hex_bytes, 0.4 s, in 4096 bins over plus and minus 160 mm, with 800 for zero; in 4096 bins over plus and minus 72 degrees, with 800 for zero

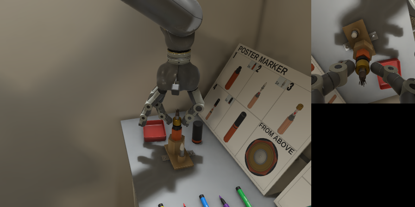R 54 391 595, 0 100 0, -98 0 20, 26, tips 0 -26 176, 30 95 176, 0 23 178, -30 94 176. Camera 519, -1 50 87, 100 2 0

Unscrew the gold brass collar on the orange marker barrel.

7F78018057FD7FBD21CB68007EC80180090C76A80081480A8008E5784
